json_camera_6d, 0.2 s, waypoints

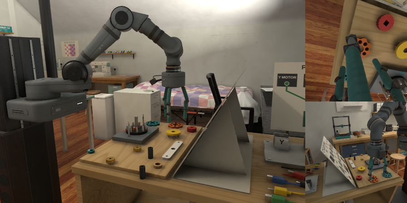R 92 68 1027, 2 98 20, 57 15 -81, 89. Base. Camera 330, -2 -98 -20
{"arm": {"position": [0.092, 0.068, 1.027], "rotation": [0.824, -0.130, 0.551, 0.566, 0.154, -0.810], "gripper": 0.089}, "base": [0.000, 0.000, 0.000]}

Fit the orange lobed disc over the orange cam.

{"arm": {"position": [0.092, 0.070, 1.028], "rotation": [0.825, -0.132, 0.549, 0.565, 0.154, -0.811], "gripper": 0.089}, "base": [0.000, 0.000, 0.000]}
